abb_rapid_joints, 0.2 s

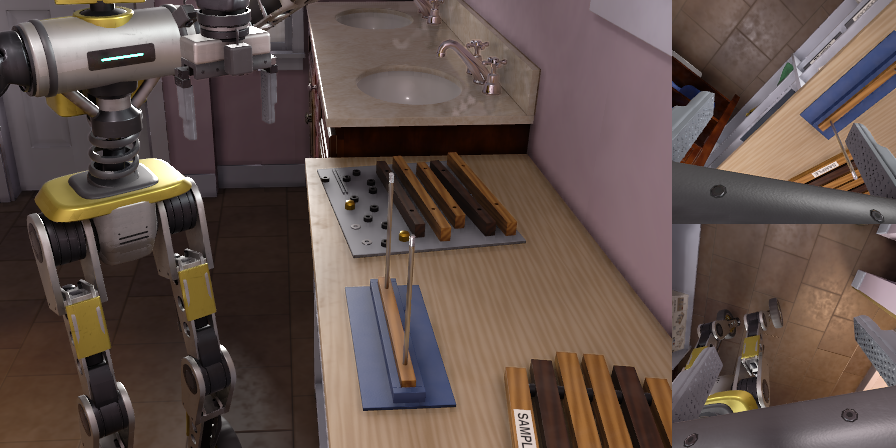R joints -7 124 29 110 -51 95 -147, 337 -321 437, 0 0 -100, 0 -100 0, 110. L joints 119 10 -98 69 -62 98 -121, 471 18 423, 0 0 -100, 0 100 0, 110. Torso joints 464. Base. Camera 1381 -432 778, -73 51 -46, 57 82 1
T_ROB_R: MoveAbsJ [-7.2,124.0,29.4,110.2,-51.3,94.9,-146.9], vmax, fine, tool0;
T_ROB_R: g_MoveTo 110.0;
T_ROB_L: MoveAbsJ [119.4,9.8,-97.7,68.7,-62.0,98.2,-121.0], vmax, fine, tool0;
T_ROB_L: g_MoveTo 110.0;
Set_torso [464.3];
Set_base [0.0,0.0,0.0];

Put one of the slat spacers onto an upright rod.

T_ROB_R: MoveAbsJ [-6.8,123.7,29.4,110.5,-51.3,95.0,-146.7], vmax, fine, tool0;
T_ROB_L: MoveAbsJ [119.5,9.9,-97.7,69.1,-62.0,98.2,-120.8], vmax, fine, tool0;
Set_base [50.0,3.3,6.2];
